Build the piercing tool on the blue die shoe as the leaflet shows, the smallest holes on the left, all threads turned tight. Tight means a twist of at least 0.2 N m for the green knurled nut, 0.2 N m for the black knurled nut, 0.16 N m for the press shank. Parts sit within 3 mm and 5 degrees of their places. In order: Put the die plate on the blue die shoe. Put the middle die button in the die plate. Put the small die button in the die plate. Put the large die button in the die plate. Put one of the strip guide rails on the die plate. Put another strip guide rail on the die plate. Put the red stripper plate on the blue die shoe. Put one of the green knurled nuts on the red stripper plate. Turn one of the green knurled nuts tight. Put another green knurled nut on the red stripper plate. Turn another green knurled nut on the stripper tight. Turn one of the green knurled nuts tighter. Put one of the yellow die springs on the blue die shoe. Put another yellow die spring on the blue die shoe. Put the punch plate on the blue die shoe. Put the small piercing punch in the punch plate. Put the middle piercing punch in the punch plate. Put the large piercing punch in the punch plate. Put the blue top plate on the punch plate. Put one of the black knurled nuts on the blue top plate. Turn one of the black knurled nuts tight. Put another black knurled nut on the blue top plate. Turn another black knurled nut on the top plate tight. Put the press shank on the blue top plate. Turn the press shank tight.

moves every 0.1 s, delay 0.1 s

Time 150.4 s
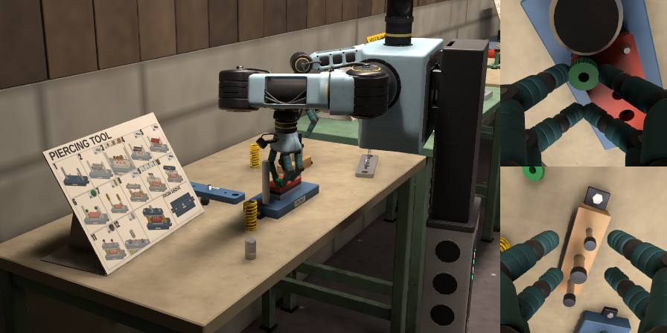C518 R539639774500600500597500474038t519473631i519527631m481527631r481473631e615574770 L522647680499600500455499589019t518518630i519483631m481494627r481506627e493573611

L500500488500568499500t500494499i500510497m500501500r500499500
L499500491500549500500t500498499i500503499m500501500r500499500
L499500495500524500500t500501500i500499500m500499500r500501500
L500500500500489500500t500503500i500497500m500497500r500503500
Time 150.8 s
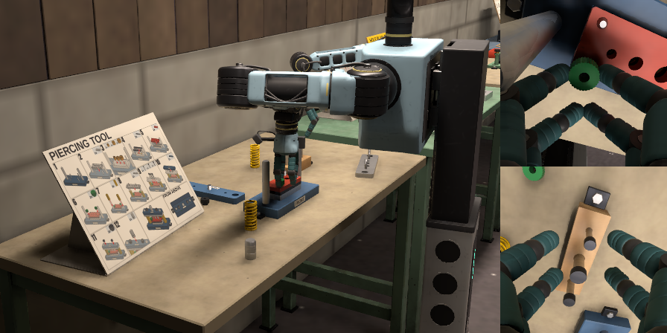C518 R539639774500600500597500474038t519473631i519527631m481527631r481473631e615574770 L523647677500600500520500598019t519518631i519482631m481493628r481507628e493571609

L501500505500461500500t500503500i500497500m500497500r500503500
L501499508500441501500i500497500
L500499509500433501500i500499500m500497500r500503500
L498499509500429501500t500499500m500492502r500508502
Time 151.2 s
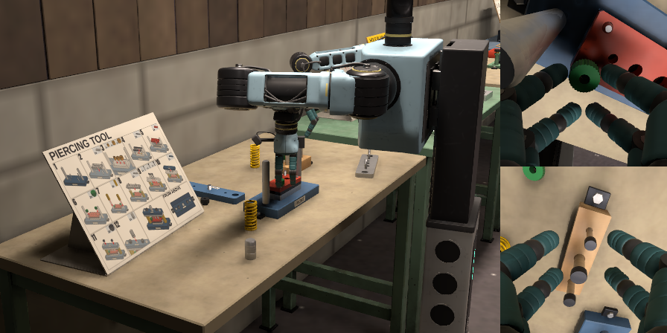C518 R539639774500600500597500474038t519473631i519527631m481527631r481473631e615574770 L522647678500600500500500600026t519522631i519479631m481490628r481510628e493572610

L496500508500429500500t500499500m500491502r500509502
L494500507500428500500m500492502r500508502
L493500506500428500500m500494502r500505502e501501504
L491499504500428501500t500501500r500503501e501502503
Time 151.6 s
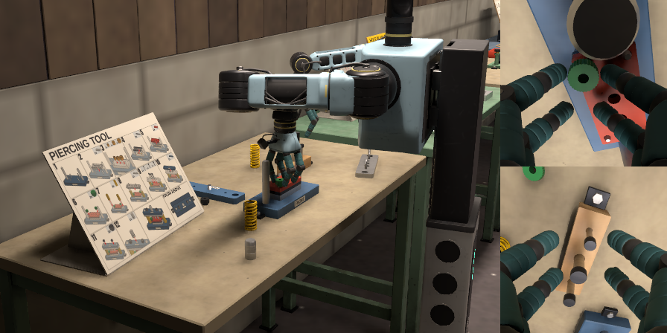C518 R539639774500600500597500474038t519473631i519527631m481527631r481473631e615574770 L521647681500600500429500571026t519521631i519479631m481482630r481518630e493574612

L491499503500432501500t500496500i500505500m500503501r500497501e500501500
L493499501500451501500t500494499i500510497m500509498r500491498
L497500499500476500500t500496500i500504500m500504500r500497500
L502500498500511500500t500494498i500511496m500509497r500491497
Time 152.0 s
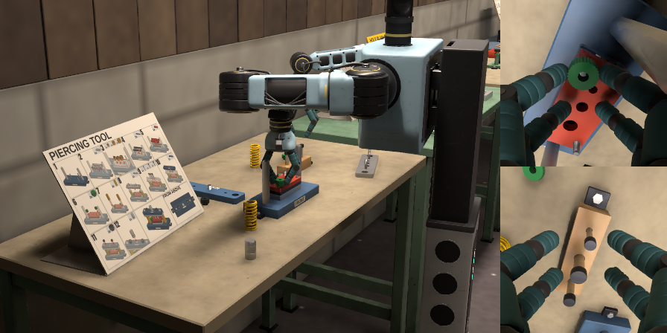C518 R539639774500600500597500474038t519473631i519527631m481527631r481473631e615574770 L518647682500600500400500505022t519519631i519481631m481483631r481517631e493574612

L507500498500540500500t500487495i500522491m500517492r500483492
L509500496501559500500t500485493i500525488m500519490r500481490
L510499494501568500500t500488495i500521491m500510495r500490495
L509499492500570500500t500489497i500520493m500507498r500494498
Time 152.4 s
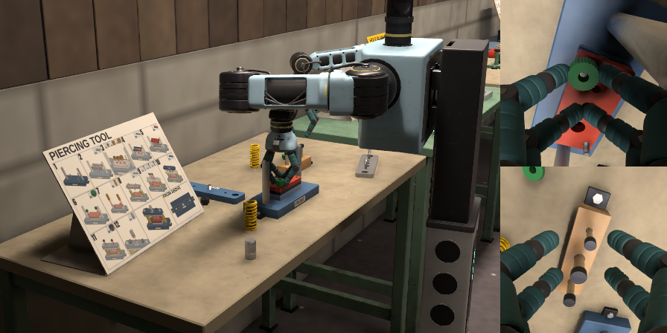C518 R539639774500600500597500474038t519473631i519527631m481527631r481473631e615574770 L520647682500600500405500531018t519517630i519482631m481494626r481506626e494574612

L508499491500571500500t500490497i500518493m500505498r500495498
L506499489500571499500r500495499
L504500488500572499500t500491497i500515494m500503499r500497499
L501500488500572499500t500492498i500513496m500501500r500499500e498494493
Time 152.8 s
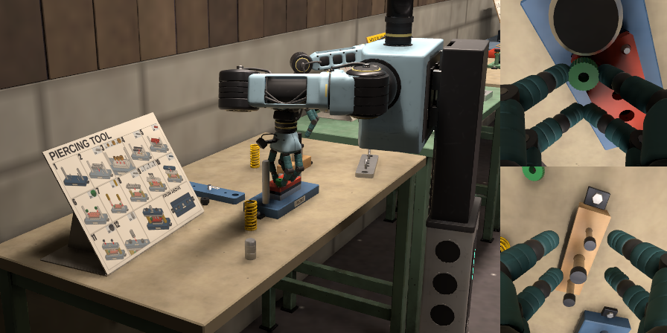C518 R539639774500600500597500474038t519473631i519527631m481527631r481473631e615574770 L522647680499600500446499584019t519517630i519482631m481494627r481506627e493573611

L500500488500568500500t500494498i500511496m500499500r500501500e498491492
L499499491500550500500i500510497m500499501r500502501e499495496
Lt500495499i500509498m500498501r500502501e499497496
Li500508498m500498501r500502501
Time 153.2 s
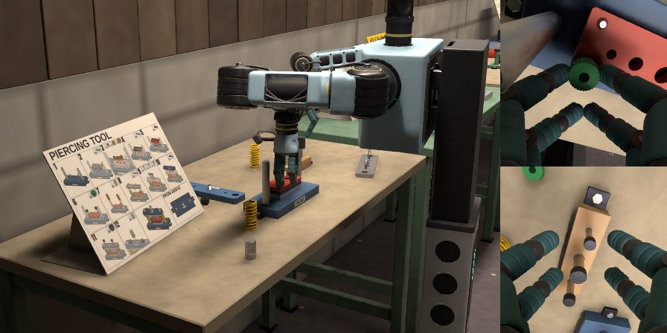C518 R539639774500600500597500474038t519473631i519527631m481527631r481473631e615574770 L523647676500600500527500596020t519518631i519482631m481493628r481508628e493571609

L500500498
Lt500495499i500507498m500498501r500502501
Lt500496499i500506498m500497501r500503501
Lt500498499i500503499m500499500r500501500
Lt500499500i500501500m500501500r500499500
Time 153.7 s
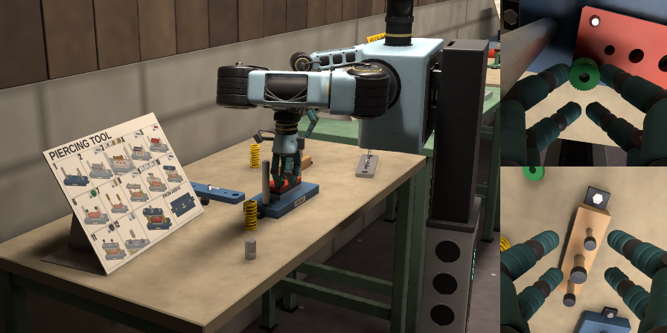C518 R539639774500600500597500474038t519473631i519527631m481527631r481473631e615574770 L522647676500600500536500593020t519519631i519482631m481490629r481511629e492571609

L501500500500488500500t500502500i500498500m500499500r500501500
L501500504500467500500t500504500i500496500m500497500r500503500
L501500507500447500500
L500499509500436501500m500496500r500504500
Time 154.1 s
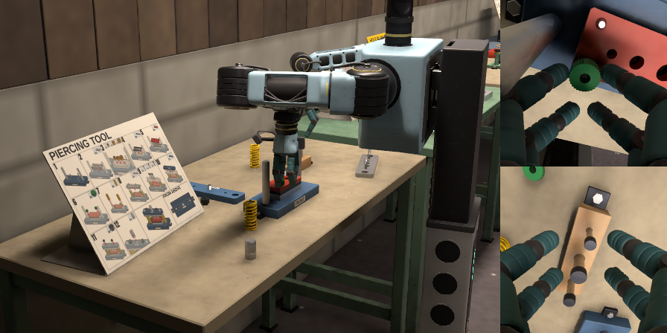C518 R539639774500600500597500474038t519473631i519527631m481527631r481473631e615574770 L522647676500600500525500597025t519521631i519480632m481489629r481511629e493571609

L499499509500431501500t500499500m500493501r500506501
L497499509500429501500m500493502r500507502
L495500508500428501500
L493500507500428501500m500496501r500504501e501502504
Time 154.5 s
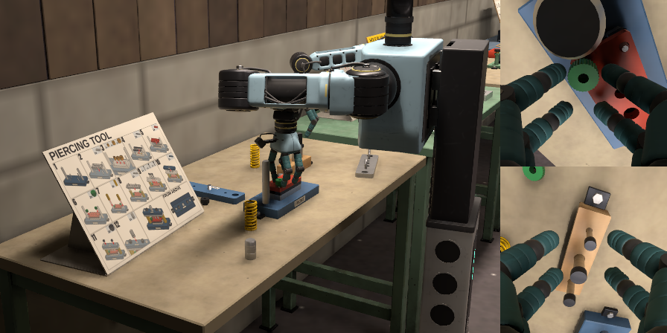C518 R539639774500600500597500474038t519473631i519527631m481527631r481473631e615574770 L522647680500600500445500583027t519522631i519478632m481482630r481518630e493573611

L492500505500429501500
L491499503501429501500
L492499501501441500500t500497499i500505498m500504499r500496499
L495499500501462500500t500489496i500518493m500517494r500483494
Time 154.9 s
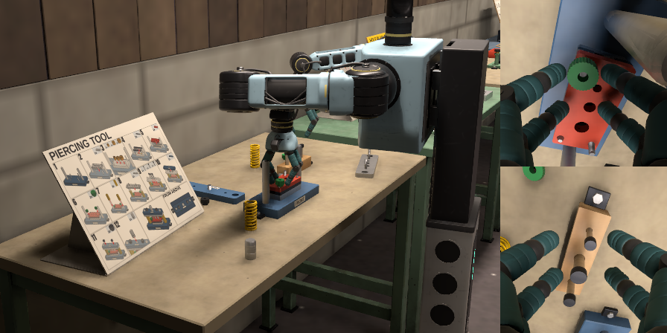C518 R539639774500600500597500474038t519473631i519527631m481527631r481473631e615574770 L519647682499600500402499520027t519521631i519478631m481479631r481521631e494574613

L500500499500493500500t500496499i500507498m500506498r500494498
L505500498500526500500t500489496i500519493m500515494r500485494
L508500497500551500500t500482492i500529486m500521489r500479489
L510499495500564500500i500529485
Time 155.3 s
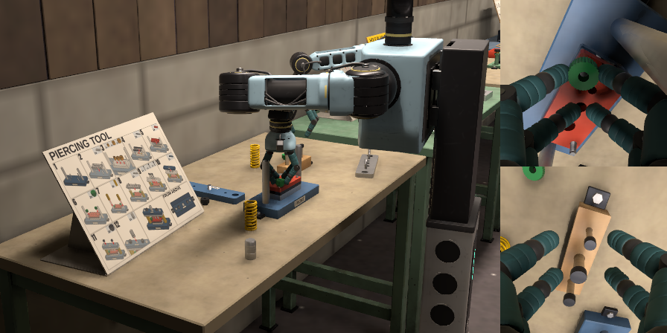C518 R539639774500600500597500474038t519473631i519527631m481527631r481473631e615574770 L519647682500600500401500514019t519517630i519482630m481493626r481507626e493575612

L509499493500569500500t500482493i500528487m500514493r500486493
L508499491500571499500t500484494i500526488m500512494r500488494
L507499490500572499500t500485495i500525489m500511495r500489495
L505499488500572499500t500486495i500523490m500509495r500491495e498492494
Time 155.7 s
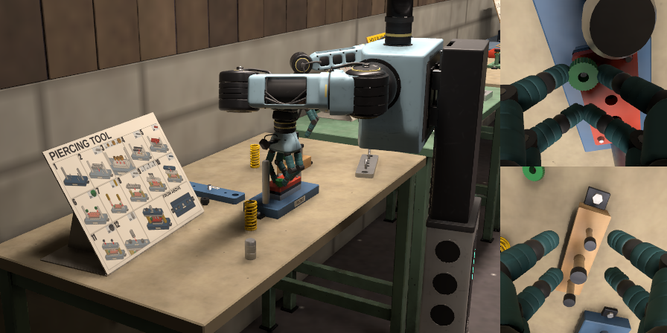C518 R539639774500600499597500474038t519473631i519527631m481527631r481473631e615574770 L522647681500600500431500572018t519517630i519482630m481494626r481505626e493574612

L503500488500572500500t500487495i500521491m500508496r500492496
L500500487500571500500t500488496i500519492m500506497r500494497
L499500489500559500500t500494499i500510497m500503499r500497499
L499500492500538500500t500499500i500501500m500501500r500499500
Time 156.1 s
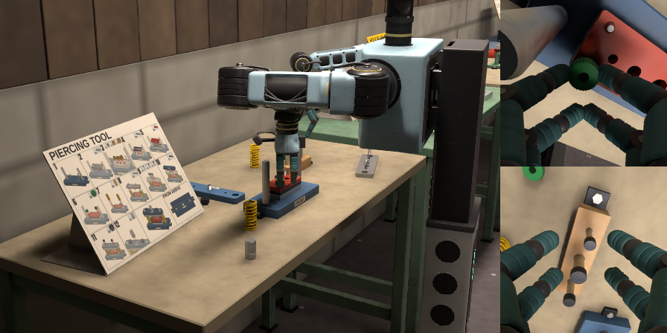C518 R539639774500600500597500474038t519473631i519527631m481527631r481473631e615574770 L523647677500600500512500599019t519517630i519482630m481494627r481506627e493572610

L500500498500507500500t500502500i500498500m500498500r500502500
L500500503500474500500t500502500i500497500m500497500r500503500
L501500507500449500500
L500499509500436500500m500499500r500501500
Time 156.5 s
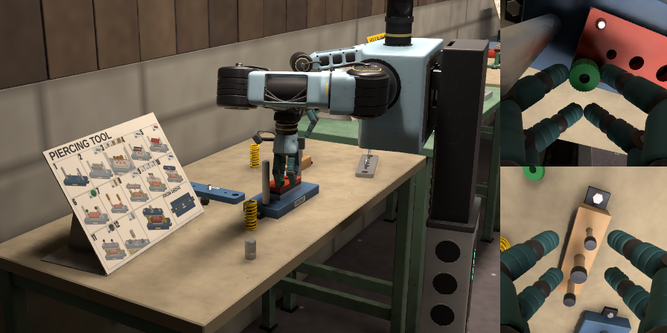C518 R539639774500600500597500474038t519473631i519527631m481527631r481473631e615574770 L522648677500600500517500598024t519520631i519480631m481492627r481508627e493572609

L499499509500431500500i500501500
L497499509500429501500i500501500m500495501r500505501
L495500507500428501500i500501500m500493502r500507502
L493500506500428501500i500499500m500492502r500508502e501501504
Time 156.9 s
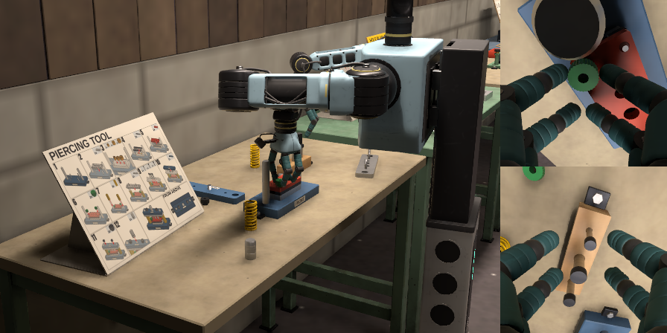C518 R539639774500600500597500474038t519473631i519527631m481527631r481473631e615574770 L522647680500600500445500583024t519520631i519480631m481489628r481511627e493573611

L492500505500429501500
L491499504500429501500m500497501r500503501
L492499502500441501500t500498500i500503499m500500501r500500501
L495499500501461500500t500490496i500517494m500513496r500487496
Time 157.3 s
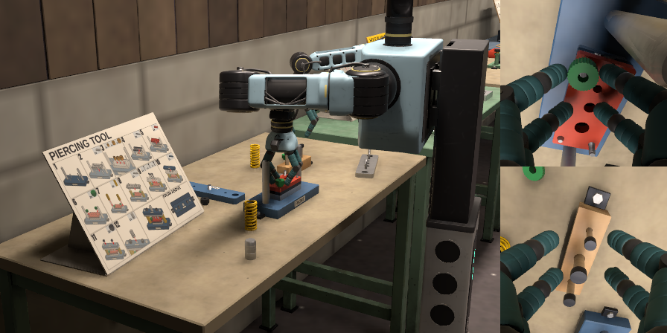C518 R539639774500600500597500474038t519473631i519527631m481527631r481473631e615574770 L519647682500600500402500520025t519520631i519479631m481483629r481517629e494574613

L500500498501493500500t500497501i500504501m500501502r500499502
L505500498501526500500t500495499i500508498m500505499r500495499
L508500497500551500500t500486495i500521491m500514494r500486494
L510500495500564500500t500482491i500528485m500522487r500478487
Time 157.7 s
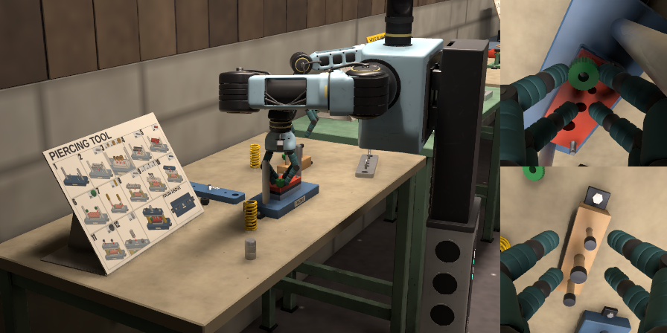C518 R539639774500600500597500474038t519473631i519527631m481527631r481473631e615574770 L519647682499600500401499514020t519518631i519482631m481489629r481511629e493575612

L510500493500569500500t500486494i500522490m500513493r500487493
L509499491500571499500t500487496i500521492m500508497r500492497
L507499490500572499500t500488496i500519493m500506498r500494498
L505499488500572499500i500518494m500506498r500494498
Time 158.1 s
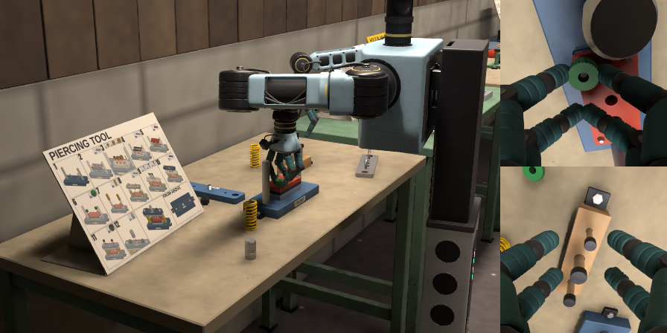C518 R539639774500600499597500474038t519473631i519527631m481527631r481473631e615574770 L522647680500600500438500578018t519517630i519482630m481494627r481506627e493574612

L503500488500572500500t500490497i500515495m500504499r500496499e498493494
L500500487500571500500t500491497i500513495m500502499r500498499e498492493
L499500489500560500500t500493498i500511496m500500499r500501500
L499500492500539500500t499494499i500509497m500498501r500502501
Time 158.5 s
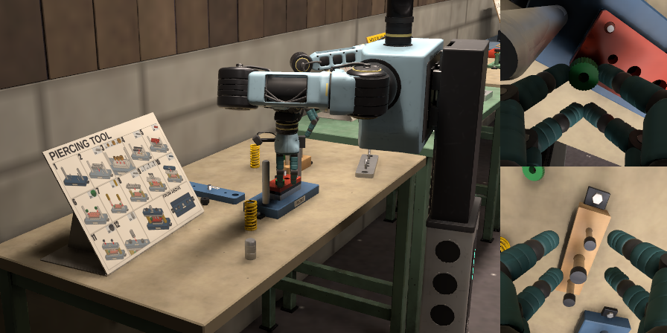C518 R539639774500600500597500474038t519473631i519527631m481527631r481473631e615574770 L523647677500600500512500599019t519517630i519482631m481493628r481507628e493572610

Li500508498m500498501r500502501
Lt500494499i500507498m500498501r500502501
Lt500495499i500506498m500497501r500503501
Li500504498m500496501r500504501
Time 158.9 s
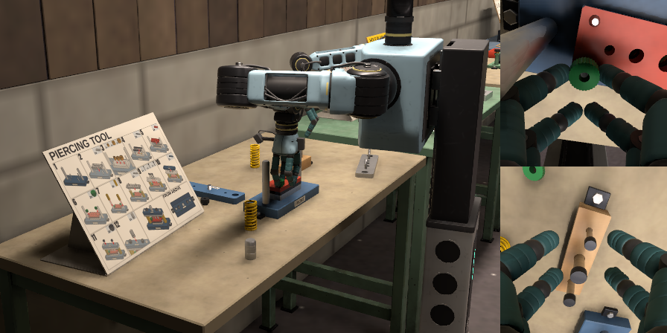C518 R539639774500600500597500474038t519473631i519527631m481527631r481473631e615574770 L522647676500600500536500593020t519518631i519482631m481491628r481509629e493571609

Lt500497499i500503499m500497501r500503501
L500500499t500499500i500501500m500501500r500499500
L500500499500496500500t500501500i500499500m500501499r500499499
L501500502500477500500t500503500i500497500m500499499r500501499
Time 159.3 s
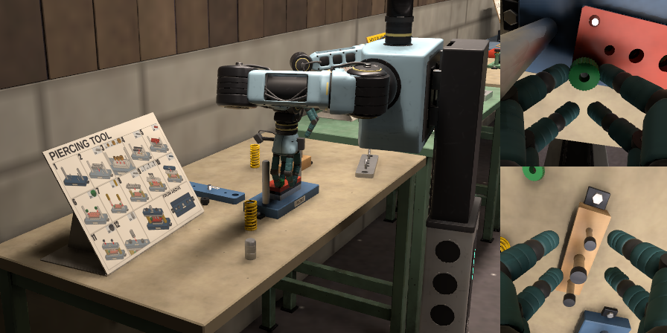C518 R539639774500600500597500474038t519473631i519527631m481527631r481473631e615574770 L522647676500600500536500593021t519519632i519481631m481489629r481511629e492571609

L501500505500456500500t500504500i500496500m500497500r500503500
L501500508500440500500i500498500
L500499510500433500500t500501500m500495501r500505501
L498499510500430501500t500499500m500494502r500507502
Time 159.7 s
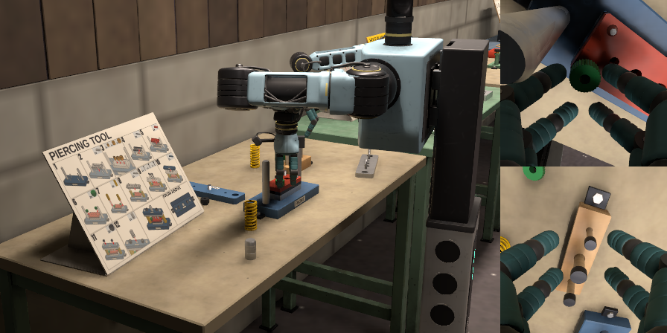C518 R539639774500600500597500474038t519473631i519527631m481527631r481473631e615574770 L522648677500600500500500600028t519523632i519478631m481487629r481513629e493572610

L496499509500429501500m500493502r500507502
L494500507500428501500
L493500505500428501500m500496501r500503501e501501504
L491500503500428501500
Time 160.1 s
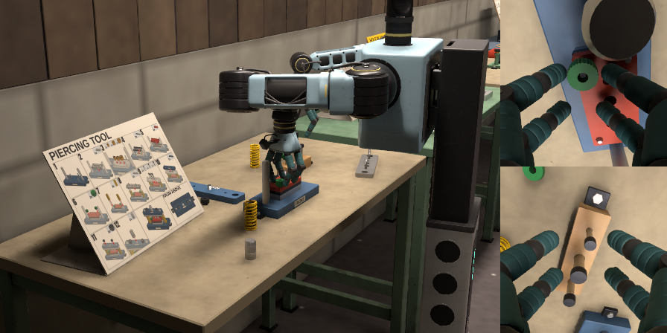C518 R539639774500600500597500474038t519473631i519527631m481527631r481473631e615574770 L521648681500600500423500563027t519522632i519478631m481480631r481520631e493574612

L491499502500432501500t500495499i500505500m500503500r500497500
L493499501501451500500m500504500r500496500
L497499500501476500500i500504499m500504499r500495499
L502500499501511500500t500491497i500514495m500514495r500486495
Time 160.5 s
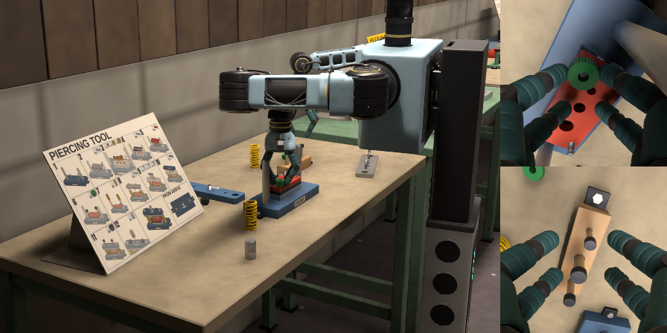C518 R539639774500600500597500474038t519473631i519527631m481527631r481473631e615574770 L518648682500600500400500501022t519519631i519480631m481482631r481518631e493574612

L507500498500540500500t500485494i500524489m500522490r500478490
L509500496500559500500i500523490
L510499494500568500500i500521492m500509496r500491496
L509499492500570500500t500489496i500518493m500505498r500495498
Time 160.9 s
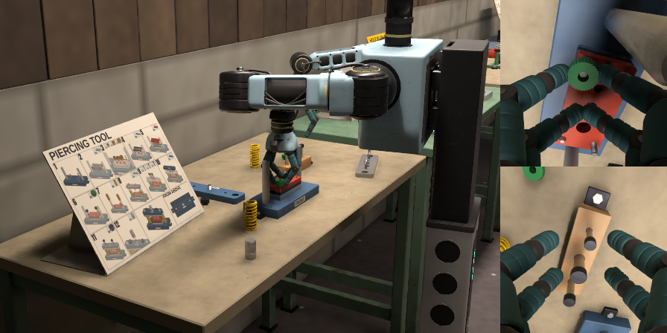C518 R539639774500600500597500474038t519473631i519527631m481527631r481473631e615574770 L520648682500600500408500540019t519517630i519482631m481494626r481506627e494574612

L508499490500571500500t500490497i500516494m500503499r500497499
L506499489500571499500t500491498i500514495m500502500r500498500
L504499488500572499500t500492498i500513496m500501500r500499500
L501500487500572499500t500493498i500511496m500500501r500500501e498493493
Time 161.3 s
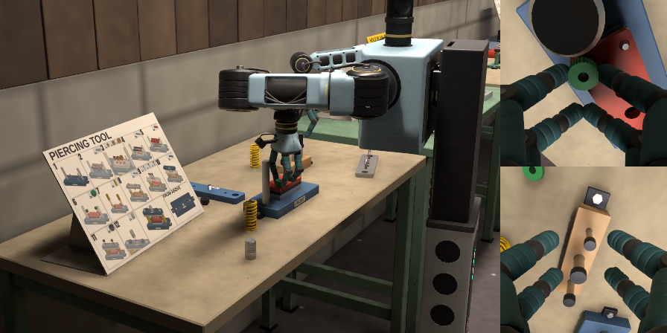C518 R539639774500600500597500474038t519473631i519527631m481527631r481473631e615574770 L522648679500600500464500593019t519517631i519482631m481493627r481506628e493573611

L500500488500568500500t500495498i500508497m500499500r500501500
L499500491500549500500t500498500i500503500m500500499r500500499
L499500495500524500500t500501500i500499500m500500499r500500499
L500500500500489500500t500503500i500497500m500497500r500503500
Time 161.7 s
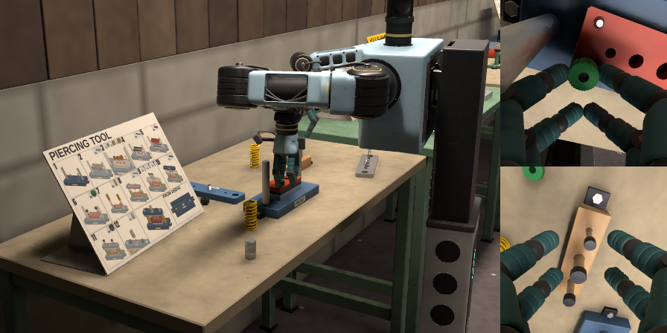C518 R539639774500600500597500474038t519473631i519527631m481527631r481473631e615574770 L523648676500600500530500595021t519518631i519481631m481492627r481507628e493571609

L501500504500461500500t500503500i500496500m500496501r500504501
L501499508500441500500
L500499509500433501500i500500499m500495501r500506501
L498499509500430501500i500501500m500493502r500508502
